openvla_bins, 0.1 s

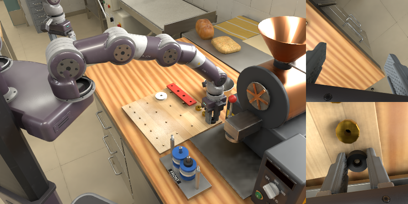R 261 75 1188, 6 78 63, 88 -33 34, 32. L -381 -234 1171, 6 78 63, -89 -24 38, 94. Base. Camera 847, -7 -77 -63

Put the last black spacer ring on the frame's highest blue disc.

127 120 122 128 128 128 0 128 128 128 128 128 128 255 128 128 128
